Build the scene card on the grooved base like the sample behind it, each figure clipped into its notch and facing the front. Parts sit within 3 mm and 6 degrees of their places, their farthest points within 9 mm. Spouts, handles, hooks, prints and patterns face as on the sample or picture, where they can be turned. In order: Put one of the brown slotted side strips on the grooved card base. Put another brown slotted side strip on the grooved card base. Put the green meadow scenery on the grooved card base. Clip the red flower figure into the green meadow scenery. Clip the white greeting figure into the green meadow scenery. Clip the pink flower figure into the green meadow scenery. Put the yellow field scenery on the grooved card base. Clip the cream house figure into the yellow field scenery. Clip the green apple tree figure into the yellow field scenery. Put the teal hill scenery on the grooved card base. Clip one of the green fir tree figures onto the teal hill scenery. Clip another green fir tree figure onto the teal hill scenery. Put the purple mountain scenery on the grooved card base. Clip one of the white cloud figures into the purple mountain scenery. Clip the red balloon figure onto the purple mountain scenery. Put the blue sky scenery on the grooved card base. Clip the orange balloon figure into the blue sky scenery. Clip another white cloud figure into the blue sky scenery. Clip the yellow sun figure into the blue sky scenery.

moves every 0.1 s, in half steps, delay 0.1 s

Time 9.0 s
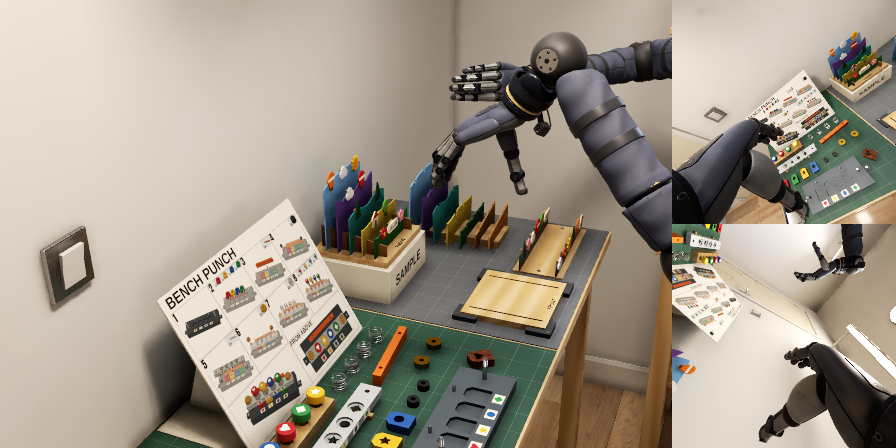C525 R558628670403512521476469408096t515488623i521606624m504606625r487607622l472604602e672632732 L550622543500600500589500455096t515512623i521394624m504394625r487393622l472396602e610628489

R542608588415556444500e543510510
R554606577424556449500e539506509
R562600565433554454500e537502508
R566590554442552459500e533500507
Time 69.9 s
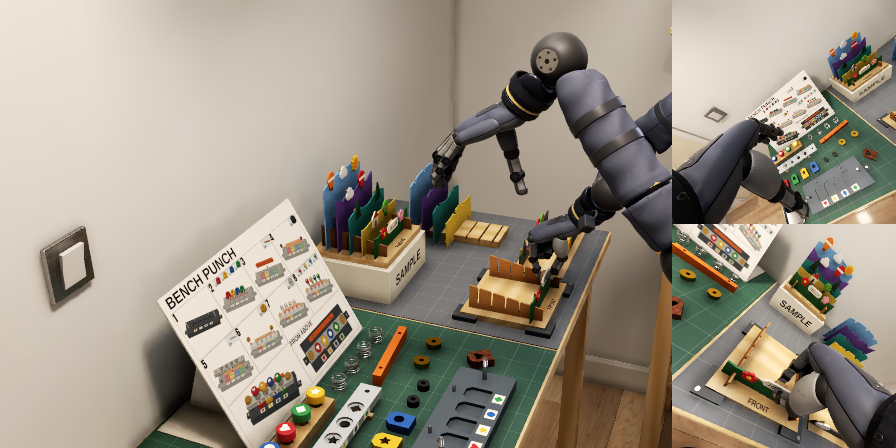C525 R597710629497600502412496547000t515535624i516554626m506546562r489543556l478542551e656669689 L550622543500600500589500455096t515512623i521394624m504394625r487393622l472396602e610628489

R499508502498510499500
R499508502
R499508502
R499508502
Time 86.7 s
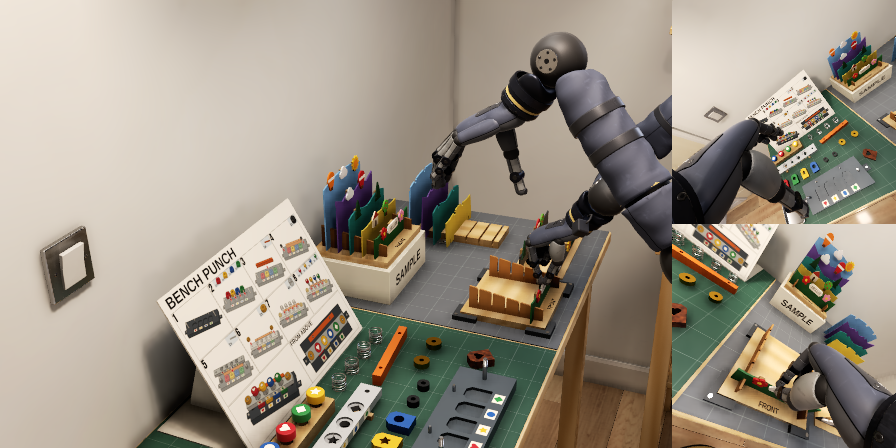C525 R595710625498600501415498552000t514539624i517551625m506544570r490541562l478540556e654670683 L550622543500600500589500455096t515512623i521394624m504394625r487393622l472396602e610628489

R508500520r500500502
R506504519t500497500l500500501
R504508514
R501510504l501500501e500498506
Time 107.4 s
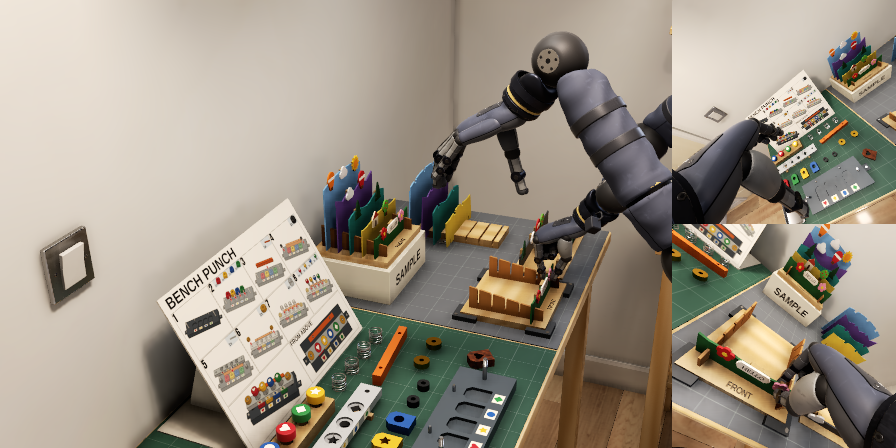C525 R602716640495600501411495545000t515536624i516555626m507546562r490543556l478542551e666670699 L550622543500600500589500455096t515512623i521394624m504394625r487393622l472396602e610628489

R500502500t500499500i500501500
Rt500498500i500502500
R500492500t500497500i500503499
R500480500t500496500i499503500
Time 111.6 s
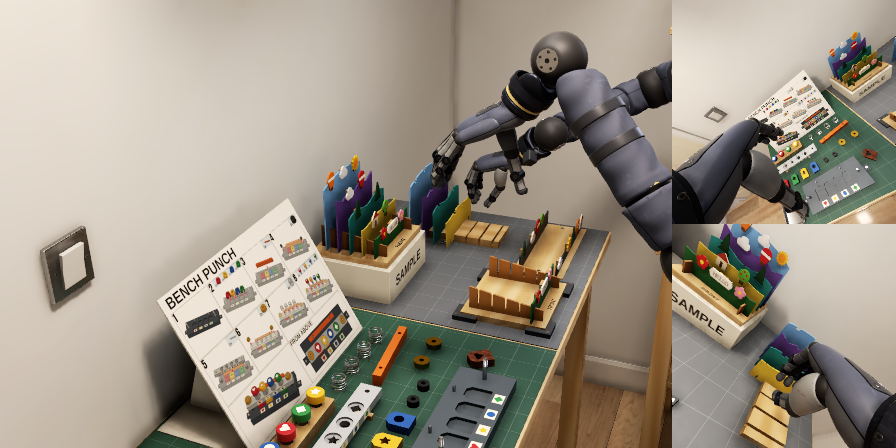C525 R575700702480598508410478539013t515533625i521561625m504560625r488561622l472564610e678646727 L550622543500600500589500455096t515512623i521394624m504394625r487393622l472396602e610628489

R473514561
R477514549
R483512532
R490512518
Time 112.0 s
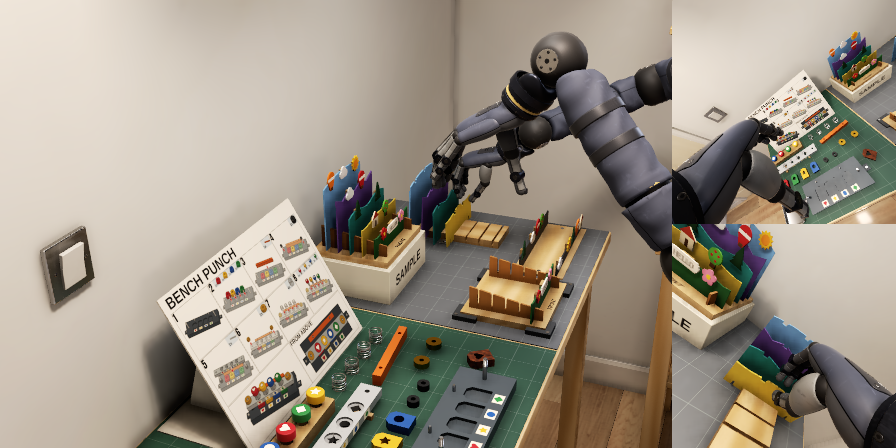C525 R569703716478597509411476538013t515533625i521561625m504560625r488561622l472564610e677645728 L550622543500600500589500455096t515512623i521394624m504394625r487393622l472396602e610628489

R494508506
R497506503
R499502502
hold
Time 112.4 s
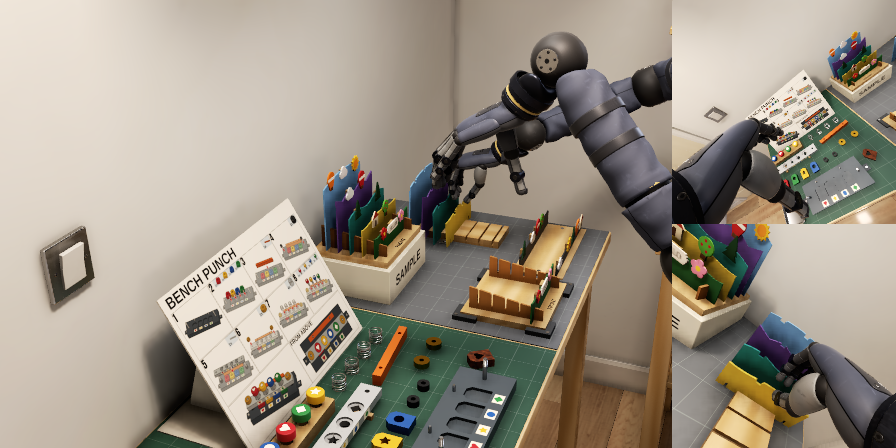C525 R567705718478597509411476538013t515533625i521561625m504560625r488561622l472564610e676645727 L550622543500600500589500455096t515512623i521394624m504394625r487393622l472396602e610628489

hold
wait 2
R497512501
R495524503500498500500
R493530502
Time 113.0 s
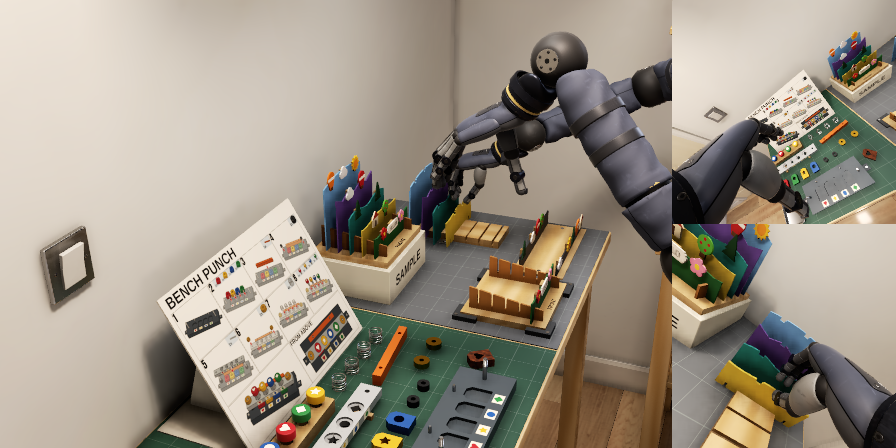C525 R567706718477597510411476538013t515533625i521561625m504560625r488561622l472564610e676646727 L550622543500600500589500455096t515512623i521394624m504394625r487393622l472396602e610628489

R495530503
R500526500
R504518499
R503508499m500501500
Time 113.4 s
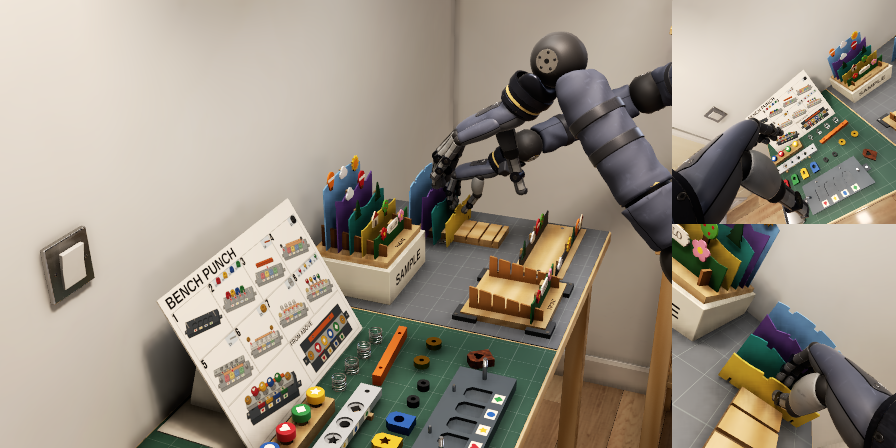C525 R566713719478597509411476537013t515533625i521561625m504560625r488561622l472564610e675649725 L550622543500600500589500455096t515512623i521394624m504394625r487393622l472396602e610628489

hold
hold
Rt500505500i500496500m500496500r500495500l500495500
Rt500506500i500495500m500495500r500494500l500494500
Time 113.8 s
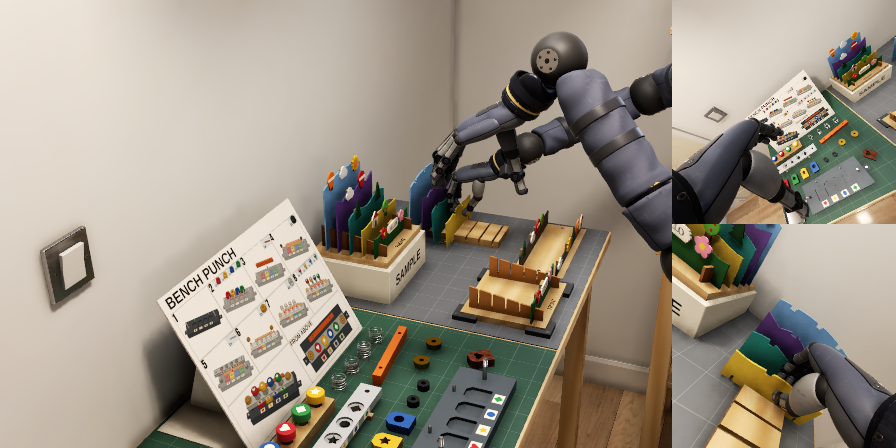C525 R567714719477597509411475537013t515533625i521561625m504560625r488561622l472564610e675649724 L550622543500600500589500455096t515512623i521394624m504394625r487393622l472396602e610628489

Rt500506500i500495500m500495500r500494500l500494500
Rt500505500i500494500m500495500r500494500l501494500
Rt500505500i500494500m500495500l501495500
Rt500504498i500498499m500500499r500496499l500495499
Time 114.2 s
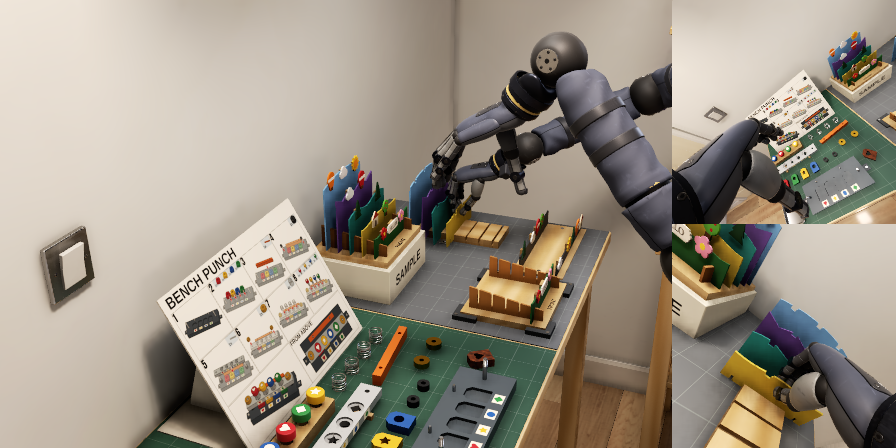C525 R567714719477597509411476537001t515539625i521555626m504555626r488554622l472556610e675649724 L550622543500600500589500455096t515512623i521394624m504394625r487393622l472396602e610628489

R502502501t500509497i500498498m500500499
Rt501513494i500496497m500499498l500499500
Ri499495498m500498499
R500498500t501512496
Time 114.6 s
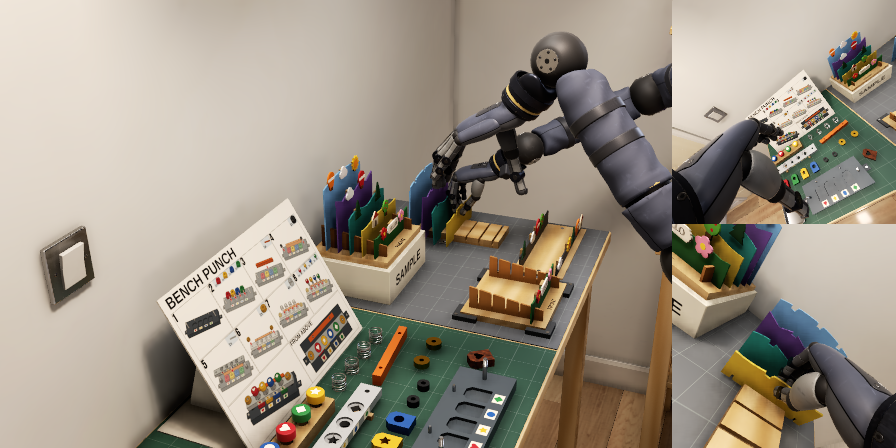C525 R567714719477597509411476537000t515540624i521555625m504554625r487552622l472552609e675649724 L550622543500600500589500455096t515512623i521394624m504394625r487393622l472396602e610628489

R500486500496500492500
R501472496494500487500e485466514
R508462475495500490500t501511496i500494498m500497499
R521462450
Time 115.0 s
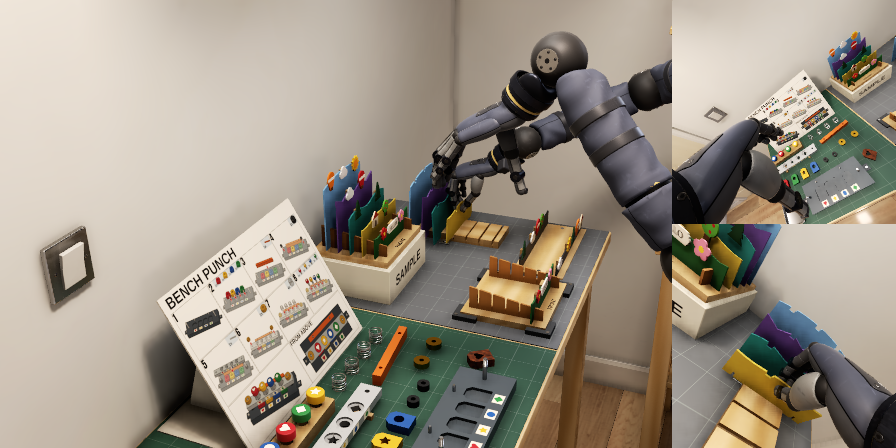C525 R567711718482598507409481538000t515541624i520555625m504554625r487552622l472552609e673646726 L550622543500600500589500455096t515512623i521394624m504394625r487393622l472396602e610628489

R527464425499498497500
R529466408499496497500
R527470401499496497500
R526474399499496496500e480506489
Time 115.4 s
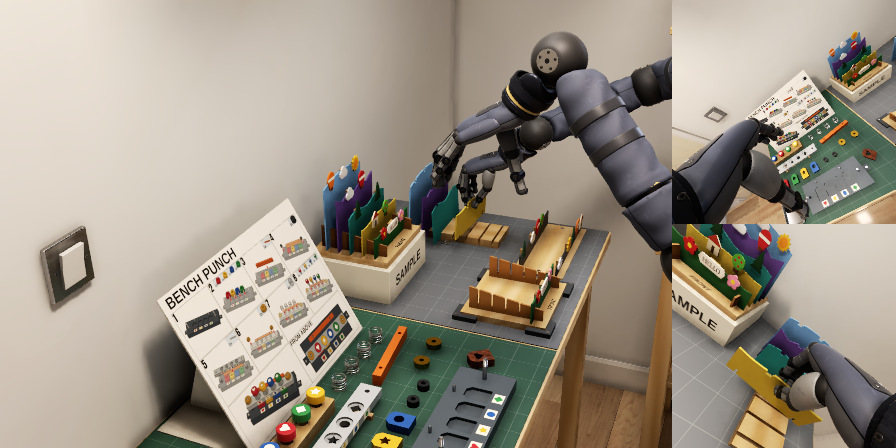C525 R573703703485599506408484537000t516541624i521555626m504554625r487551622l472552609e674645727 L550622543500600500589500455096t515512623i521394624m504394625r487393622l472396602e610628489

R526478399499496496500e473508485
R526480399497498495500e470514477
R526484397497498495500e465518471
R524486396499496497500e461520466
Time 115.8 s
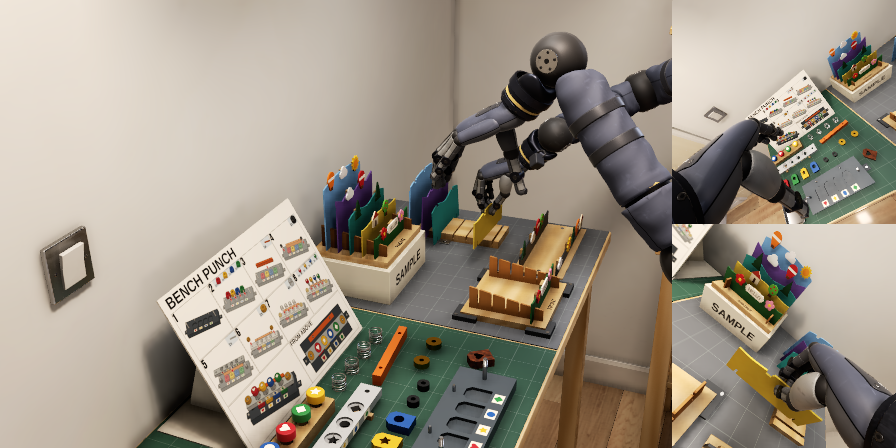C525 R579698681488599504407487535000t516541624i521555626m504554625r487551622l472552609e669648723 L550622543500600500589500455096t515512623i521394624m504394625r487393622l472396602e610628489

R524490396499496497500e459524459
R524492396499496496500e457524454
R524496396499496496500e455526447
R524500396497496497500e457526441
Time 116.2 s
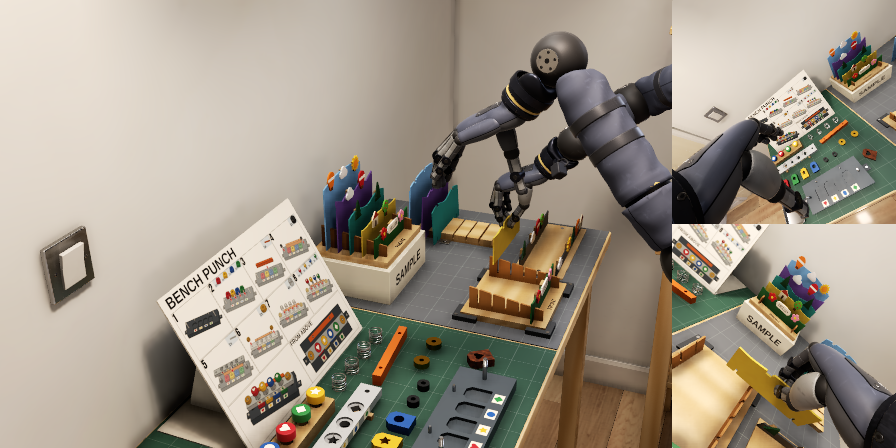C525 R585695658490599504406489532000t516541624i521555626m504554625r487551622l472552609e661653714 L550622543500600500589500455096t515512623i521394624m504394625r487393622l472396602e610628489

R523510402499498497500e462528437
R521518412e471530437
R514524441e484524454
R508526471e498516476
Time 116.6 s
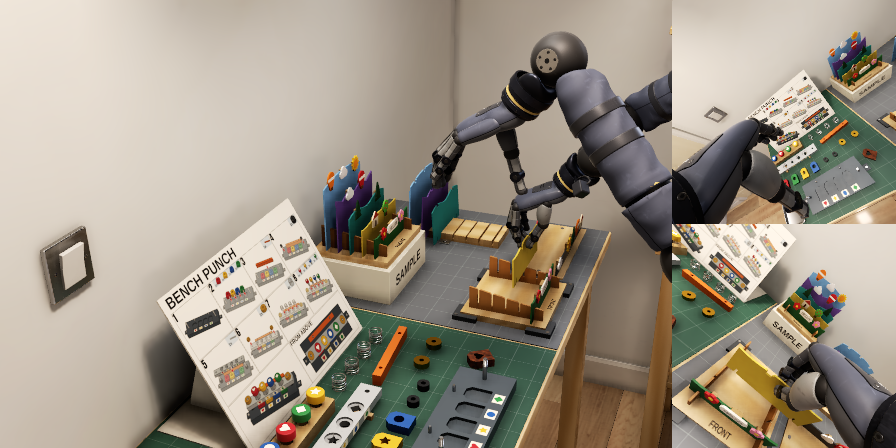C525 R589697638491600503405491531000t516541624i521555626m504554625r487551622l472552609e652659700 L550622543500600500589500455096t515512623i521394624m504394625r487393622l472396602e610628489

R504518489t499510496i500493497
R501508496
hold
R500502500
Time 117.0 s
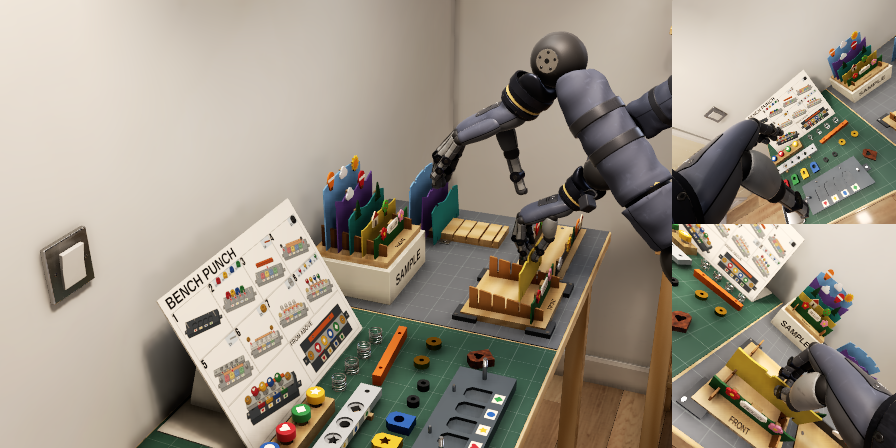C525 R591701632491600503405491531000t515540624i521555625m504553625r487551622l472552609e652661697 L550622543500600500589500455096t515512623i521394624m504394625r487393622l472396602e610628489

hold
hold
hold
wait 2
R501504498503502503500
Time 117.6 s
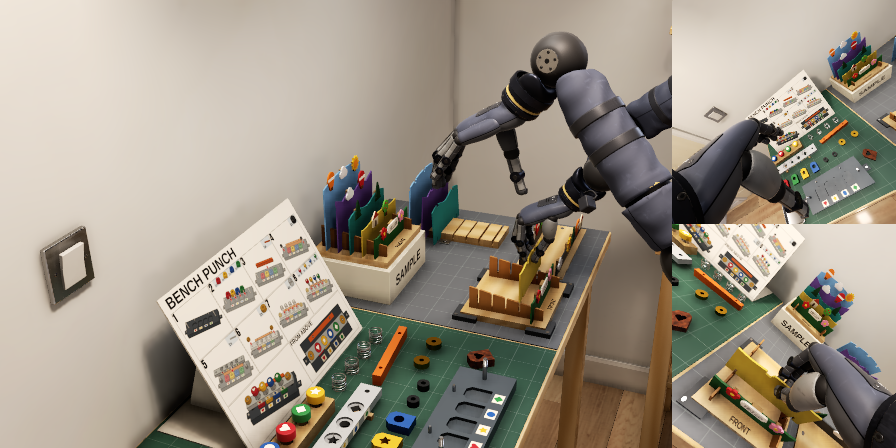C525 R591701632491600503405491531000t515540624i521554625m504553625r487551622l472552609e652661697 L550622543500600500589500455096t515512623i521394624m504394625r487393622l472396602e610628489

R501508498509504505500
R501506498
hold
hold
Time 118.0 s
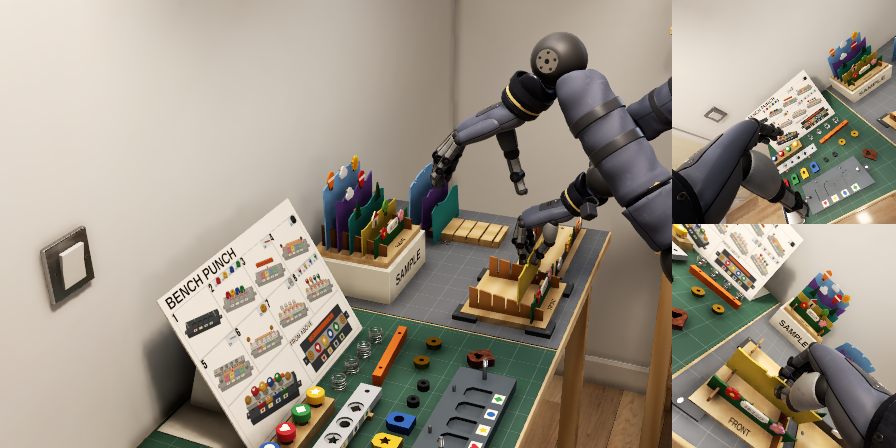C525 R591703632489599507406488532000t515540624i521554625m504553625r487551622l472552609e652662695 L550622543500600500589500455096t515512623i521394624m504394625r487393622l472396602e610628489

hold
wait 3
R500506500
R501512498
R501516498
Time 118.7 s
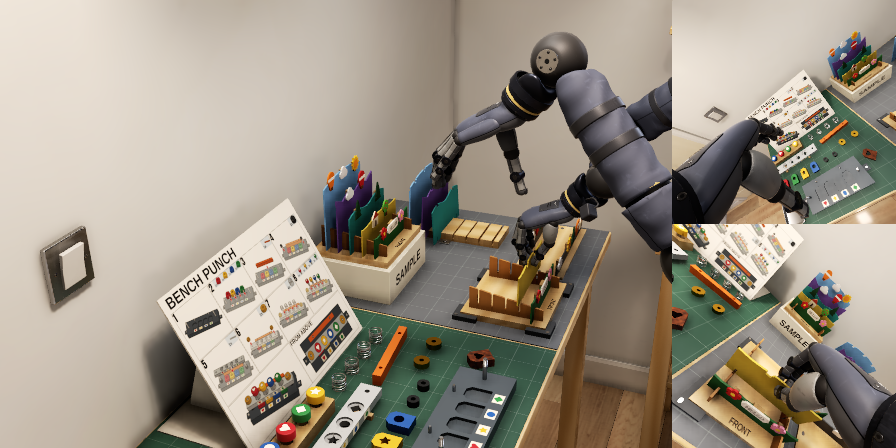C525 R591703632489599507406488532000t515540624i521554625m504553625r487551622l472552609e652662695 L550622543500600500589500455096t515512623i521394624m504394625r487393622l472396602e610628489

R500516500
R500516500
R500514500
R500508500
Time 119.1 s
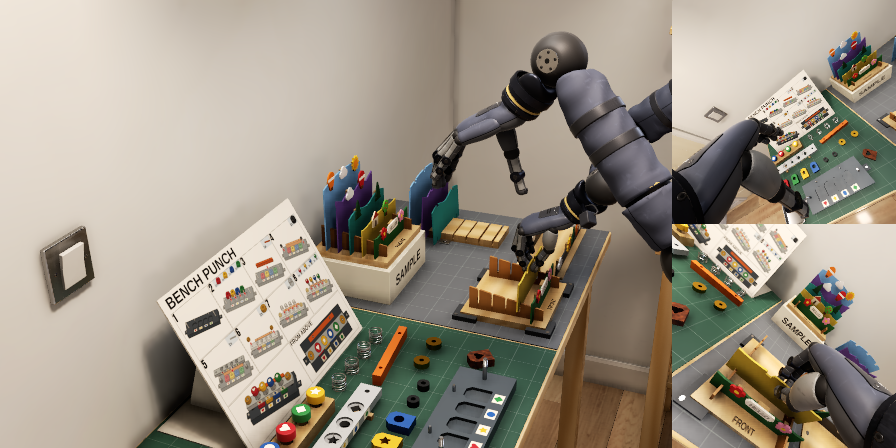C525 R591706631489599507406488532000t515540624i521554625m504553625r487551622l472552609e653663694 L550622543500600500589500455096t515512623i521394624m504394625r487393622l472396602e610628489

R500504500
hold
hold
hold
R500510500t501517493i499491496m501497498r501498499
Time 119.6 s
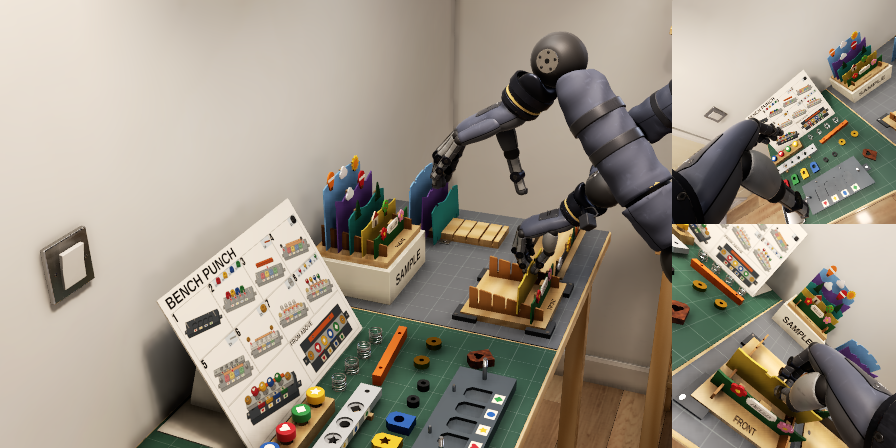C525 R591708631489599507406488532000t515540624i521554625m504553625r487551622l472552609e653664694 L550622543500600500589500455096t515512623i521394624m504394625r487393622l472396602e610628489

R500520500t502522491i499488495m501496498r501497499
R500524500e502502501
R500522500
R498514499
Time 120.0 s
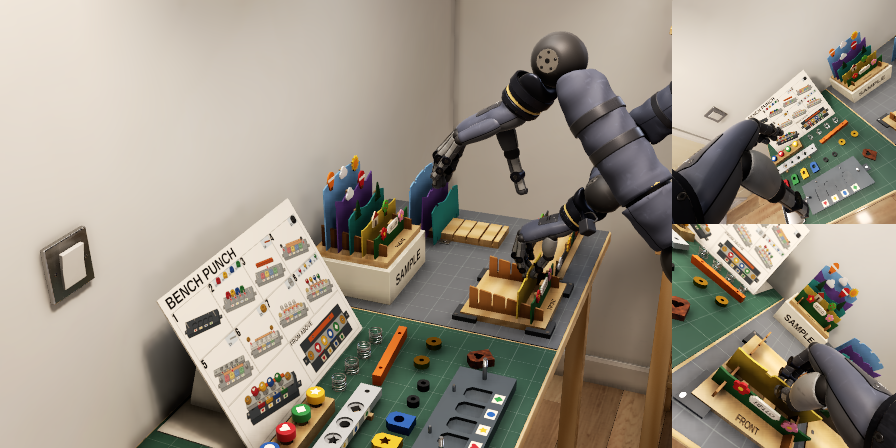C525 R591711632489599507406488532000t515541624i521554625m504553625r488551622l472552609e654664694 L550622543500600500589500455096t515512623i521394624m504394625r487393622l472396602e610628489

R498506499
hold
R498506499500500500500
hold
hold
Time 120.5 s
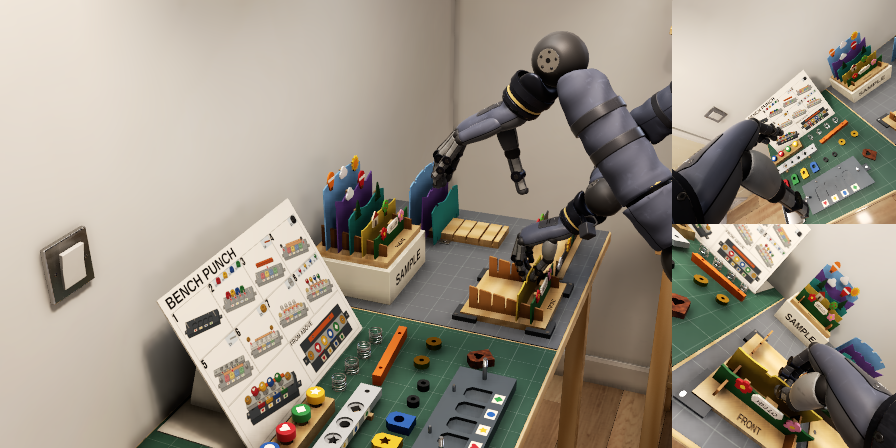C525 R591712632489599507406487532000t516541624i521554625m504553625r488551622l472552609e654665694 L550622543500600500589500455096t515512623i521394624m504394625r487393622l472396602e610628489

R498504499t501511496i499494498m500498499r500498499
R498502499t500499500i500499500m500499500r500499500
R498500499t500499500i500501500m500502500r500502500l500502500
Rt500498500i500503500m500503500r500503500l500503500
R501490498t500497500i500504500m500504500r500505500l500505500
R500478500t500495500i500505500m500505500r500509500l500507500
R500466500i500503500l500506500
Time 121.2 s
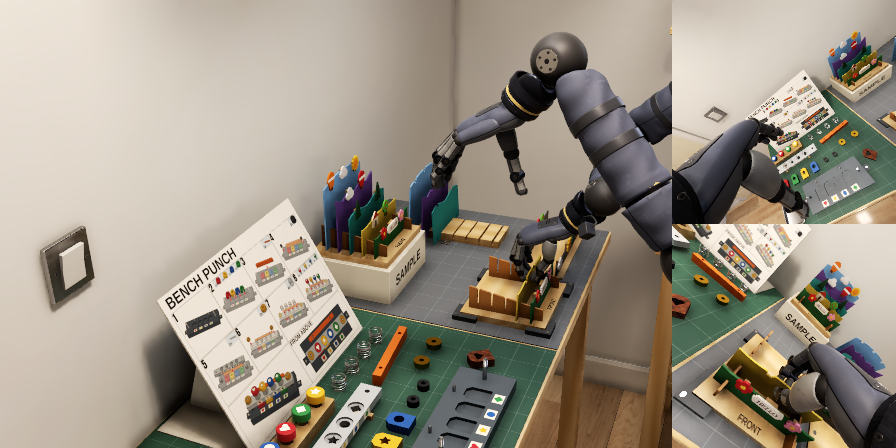C525 R590711631489599507406488532004t515538624i521557625m504556625r488554622l472555609e653665694 L550622543500600500589500455096t515512623i521394624m504394625r487393622l472396602e610628489

R502462501t500497500l500506500
R500466500m500502501
R500474500
hold
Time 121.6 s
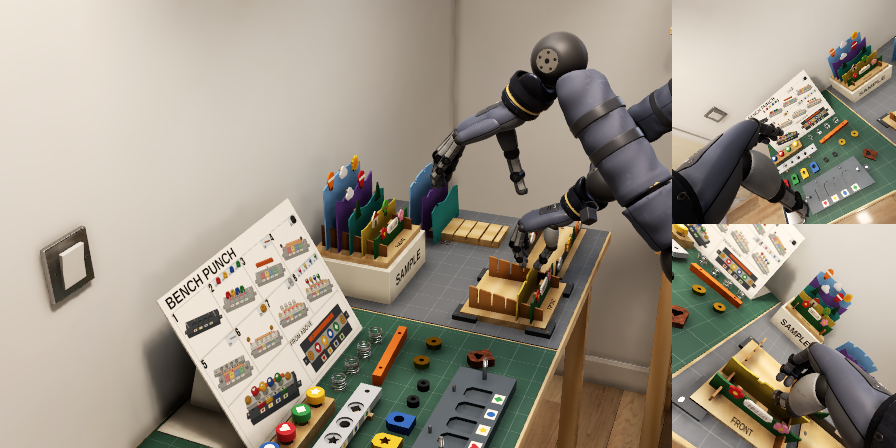C525 R590704631489599507406487532012t515533624i521560625m504560625r488562622l472563609e652663695 L550622543500600500589500455096t515512623i521394624m504394625r487393622l472396602e610628489

hold
R499500502
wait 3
Rt500498501i500503501m500499499
Rt499489502i499514503m500493494r500495497l500499499
